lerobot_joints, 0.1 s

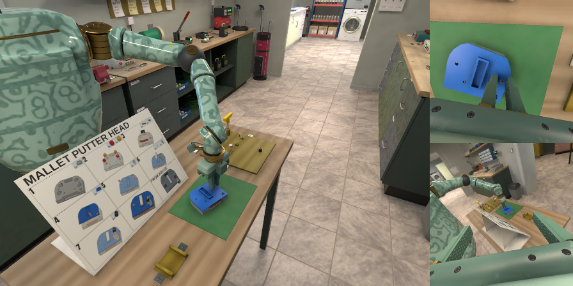R joints 3 59 27 120 -77 92 -64, 347 -284 432, 23 94 -26, 95 -28 -14, 110. L joints 81 50 -115 78 -109 66 -160, 463 377 37, -3 1 -100, -15 99 2, 15. Torso joints 448. Base. Camera 939 -11 622, -64 53 -56, 65 76 -1
{"right_j1.pos": 3.4, "right_j2.pos": 58.6, "right_j3.pos": 27.4, "right_j4.pos": 119.8, "right_j5.pos": -76.9, "right_j6.pos": 92.4, "right_j7.pos": -64.2, "right_grip.pos": 100, "left_j1.pos": 80.8, "left_j2.pos": 50.2, "left_j3.pos": -115.2, "left_j4.pos": 77.8, "left_j5.pos": -108.8, "left_j6.pos": 66.3, "left_j7.pos": -159.7, "left_grip.pos": 14, "t1.pos": 447.9, "forward.pos": 0.0, "left.pos": 0.0, "turn_left.pos": 0.0}

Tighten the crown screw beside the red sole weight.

{"right_j1.pos": 3.4, "right_j2.pos": 58.6, "right_j3.pos": 27.4, "right_j4.pos": 119.7, "right_j5.pos": -76.9, "right_j6.pos": 92.4, "right_j7.pos": -64.3, "right_grip.pos": 100, "left_j1.pos": 79.6, "left_j2.pos": 51.4, "left_j3.pos": -113.3, "left_j4.pos": 79.7, "left_j5.pos": -111.9, "left_j6.pos": 65.4, "left_j7.pos": -139.2, "left_grip.pos": 14, "t1.pos": 447.8, "forward.pos": 0.0, "left.pos": 0.0, "turn_left.pos": 0.0}
